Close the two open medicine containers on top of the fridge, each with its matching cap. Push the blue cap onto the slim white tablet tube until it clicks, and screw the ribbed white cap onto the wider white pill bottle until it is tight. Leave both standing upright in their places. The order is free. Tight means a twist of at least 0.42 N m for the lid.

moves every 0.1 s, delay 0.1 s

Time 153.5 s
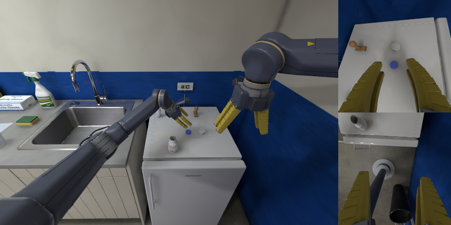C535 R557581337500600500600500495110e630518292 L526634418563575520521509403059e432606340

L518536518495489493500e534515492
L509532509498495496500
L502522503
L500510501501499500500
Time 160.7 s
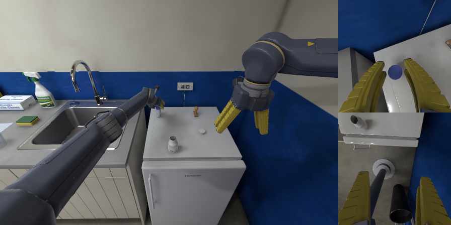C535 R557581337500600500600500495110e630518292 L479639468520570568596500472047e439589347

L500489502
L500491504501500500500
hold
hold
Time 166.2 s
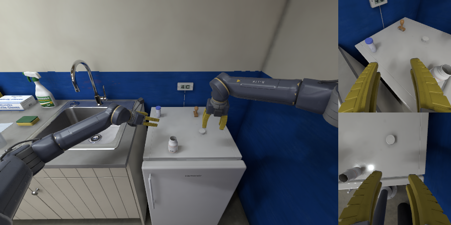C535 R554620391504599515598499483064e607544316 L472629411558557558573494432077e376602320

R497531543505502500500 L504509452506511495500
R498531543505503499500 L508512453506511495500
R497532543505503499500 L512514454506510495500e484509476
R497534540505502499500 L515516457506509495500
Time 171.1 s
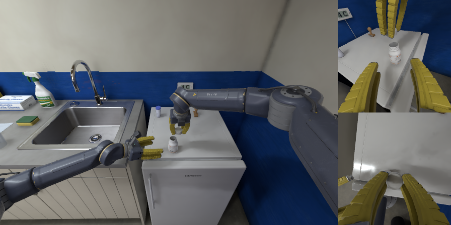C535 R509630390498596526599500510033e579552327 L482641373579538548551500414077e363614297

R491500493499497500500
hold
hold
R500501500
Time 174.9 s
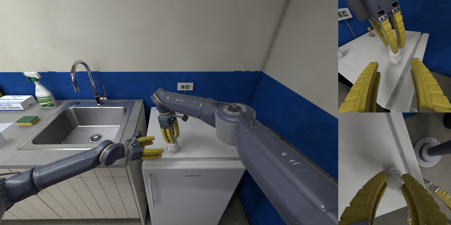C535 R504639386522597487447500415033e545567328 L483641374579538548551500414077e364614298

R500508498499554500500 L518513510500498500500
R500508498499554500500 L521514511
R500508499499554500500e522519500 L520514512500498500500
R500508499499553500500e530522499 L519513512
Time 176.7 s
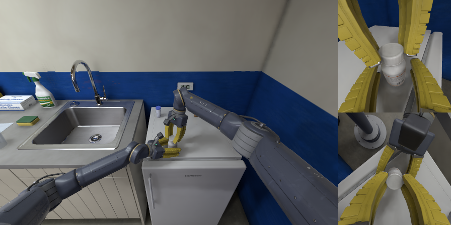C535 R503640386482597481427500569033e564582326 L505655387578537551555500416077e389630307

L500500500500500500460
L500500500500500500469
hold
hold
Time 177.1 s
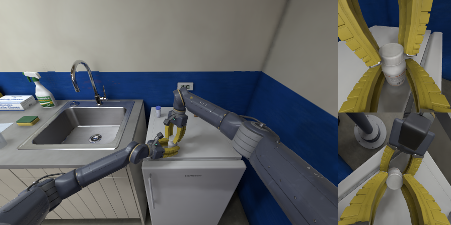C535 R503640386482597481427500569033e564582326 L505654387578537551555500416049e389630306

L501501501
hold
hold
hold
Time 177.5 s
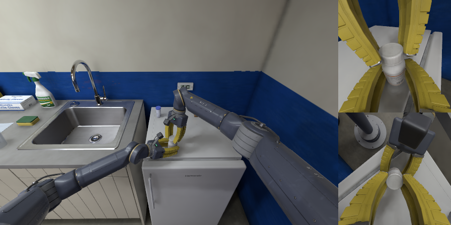C535 R503640386482597481428500569033e564582326 L505654387578537551555500416047e388630306

hold
R501505499500511500500
R500503499500523500500
R500503500499536500500
R500503500499545501500
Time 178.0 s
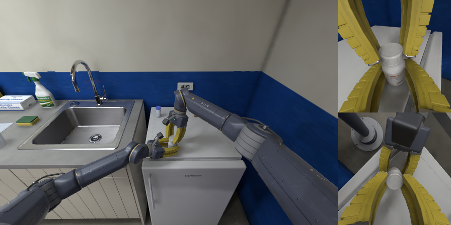C535 R503640386480597485439500579033e567584325 L505654386578538550554500416047e388630306

R500503500500542501500
R500503500500533501500
R500503500499526500500e509511495
R501503500499521500500e509504497
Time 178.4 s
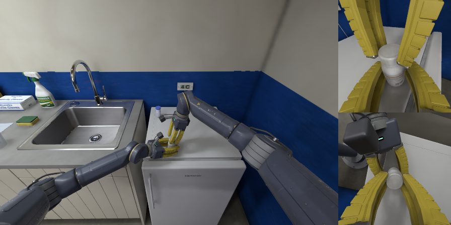C535 R503640386474597498490499599033e574593322 L505654387578537550554500416047e388629307

R501503500499514500500
hold
hold
R501503500499503500537 L500501500500498500530
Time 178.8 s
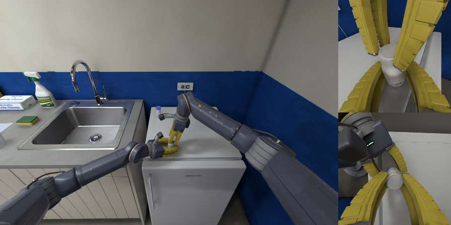C535 R503640386474597502508500600033e576593321 L505654387579537549553500415046e388629307

Le501503498
hold
hold
hold
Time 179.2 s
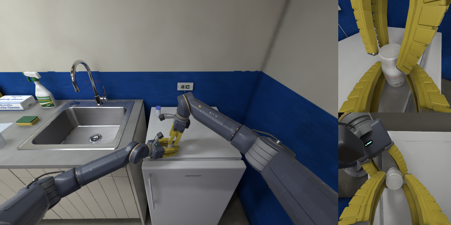C535 R503640385474597502510500600050e576594321 L505654387578537550554500416046e388629307

hold
hold
hold
hold
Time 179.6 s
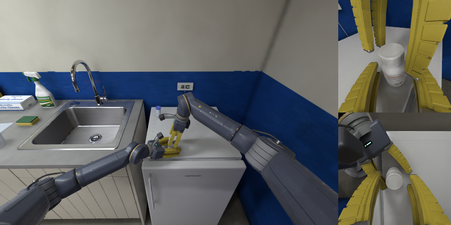C535 R503640385474597502510500599069e576594321 L505655387578537551555500416077e388629307

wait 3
R500499500 L499500500
R500490500 L494497496
R500478499 L487494491
R502465494500500499500 L479489486
R505459486500500497500 L474486484
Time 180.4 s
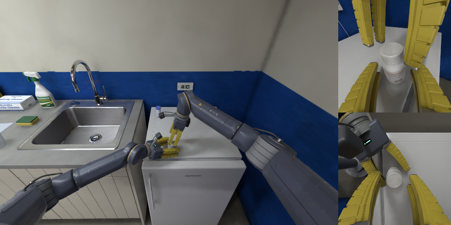C535 R503636385474597502510500599069e577591322 L502653385578537551555500416077e386629305

R509461476500500494500 L471482483500501500500
R511467468499499492500 L471480482500502500500
R511476468498499493500 L471479483500502500500
R509483474498500494500 L473479484500502500500
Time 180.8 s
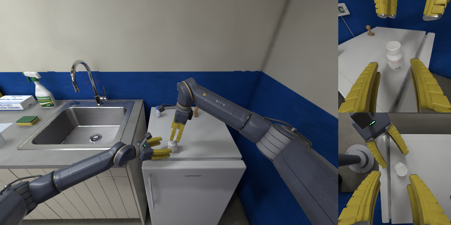C535 R506620376481598503510499599069e584581323 L490646378578537550554500416077e373623300

R506492485 L478482487500502500500
R502497494 L484486491500502500500
L491492495
hold
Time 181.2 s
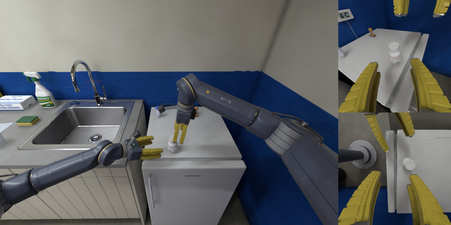C535 R509615369487599502510500599069e588577323 L481639372579538548552500415077e362614296

hold
hold
hold
hold
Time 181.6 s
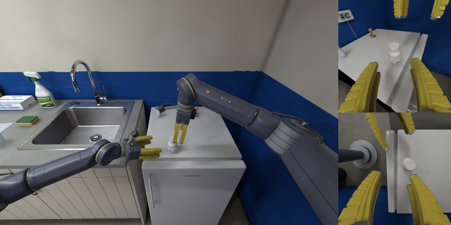C535 R509615369487599501510500599069e588577323 L480638372579538548552500414077e361612295

hold
hold
hold
hold
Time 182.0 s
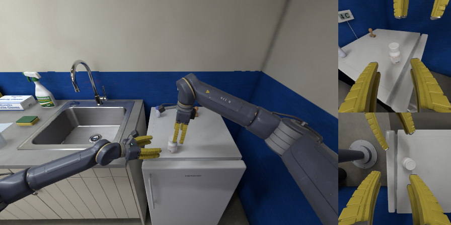C535 R509615369487599501510500599069e588577323 L480638372579538548552500414077e361612295

hold
hold
hold
hold
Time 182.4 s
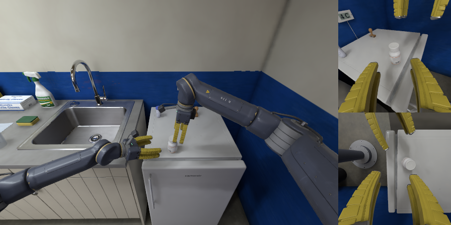C535 R509615369487599501510500599069e588577323 L480638372579538548552500414077e361612295

done
